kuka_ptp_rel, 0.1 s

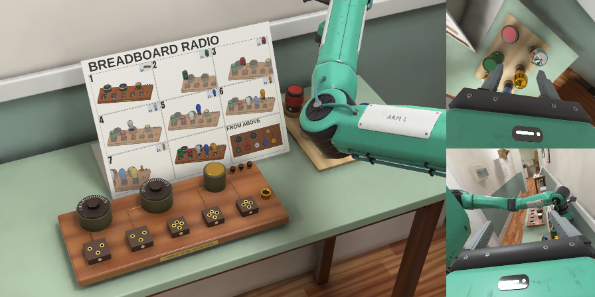R joints 27 37 8 119 -60 79 -29, 480 -226 461, 9 99 -7, 99 -10 -9, 110. L joints 63 9 -59 72 -131 101 61, 701 33 168, 12 3 -99, 20 -98 -1, 66. Torso joints 726. Camera -190 1024 1082, 59 -45 -67, -60 -80 1

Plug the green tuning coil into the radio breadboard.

L: PTP_REL {A1 -0.39, A2 1.15, A3 -0.42, A4 2.09, A5 -0.49, A6 -0.89, A7 -1.17}
